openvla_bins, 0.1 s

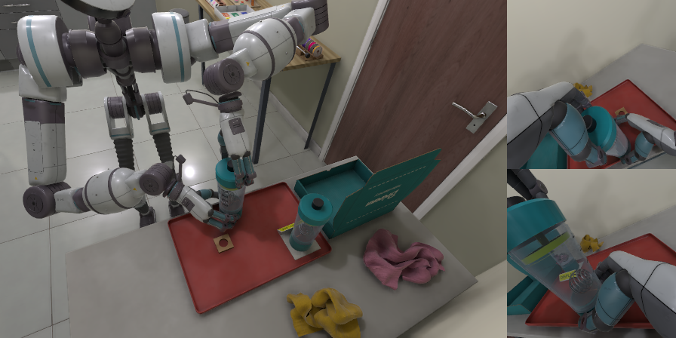R -81 131 932, 76 15 63, 37 71 -60, 71, tips 21 8 153, 30 100 155, 6 100 154. L -58 0 802, -8 66 74, -47 -68 56, 90, tips 22 -2 154, 30 -113 155, 5 -111 154. Base. Camera 824, 9 -67 -74

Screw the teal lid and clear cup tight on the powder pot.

128 128 128 128 128 128 120 128 128 128 128 128 128 128 128 128 128 127 129 126 148 149 160 128 128 128 128 128 128 128 128 128 128 128 128
